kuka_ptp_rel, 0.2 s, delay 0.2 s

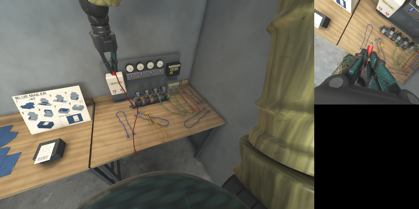R joints 153 11 42 100 -30 -62 30, 675 37 520, 10 4 -99, 31 -95 0, 12. Torso joints 757. Base. Head -17 44. Camera 129 -24 760, 69 -21 -69, -29 -96 0

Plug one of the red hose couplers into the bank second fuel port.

PTP_REL {A1 1.74, A2 -0.84, A3 -0.52, A4 -3.80, A5 2.02, A6 -4.57, A7 3.26}
GRIP(0.0)
SET_torso({t1 -1.1})
